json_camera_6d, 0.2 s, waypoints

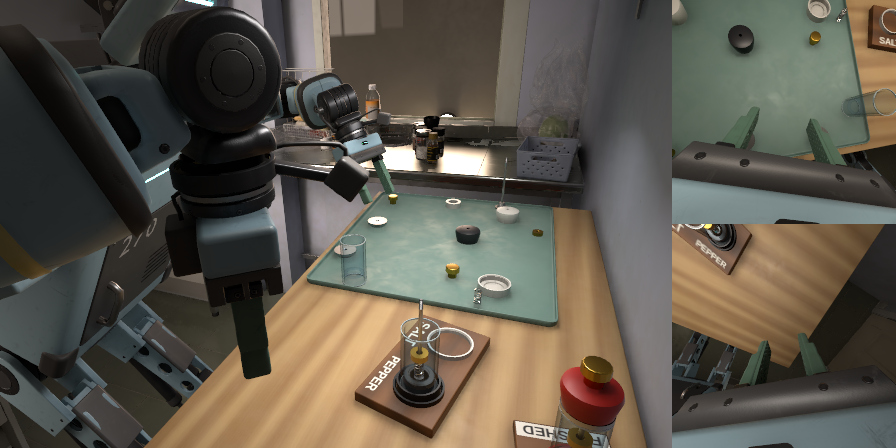R -68 95 362, 5 91 41, 29 37 -88, 39. L 90 -67 962, 41 91 3, -67 33 -66, 67. Base. Camera 1272, -5 -91 -41
{"right": {"position": [-0.068, 0.095, 0.362], "rotation": [0.955, -0.164, 0.248, 0.293, 0.375, -0.880], "gripper": 0.039}, "left": {"position": [0.090, -0.067, 0.962], "rotation": [0.614, -0.251, -0.748, -0.672, 0.331, -0.663], "gripper": 0.067}, "base": [0.000, 0.000, 0.000]}

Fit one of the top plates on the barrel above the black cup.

{"right": {"position": [-0.068, 0.095, 0.362], "rotation": [0.955, -0.163, 0.249, 0.293, 0.374, -0.880], "gripper": 0.039}, "left": {"position": [0.095, -0.072, 1.021], "rotation": [0.619, -0.253, -0.743, -0.666, 0.333, -0.668], "gripper": 0.067}, "base": [0.000, 0.000, 0.000]}
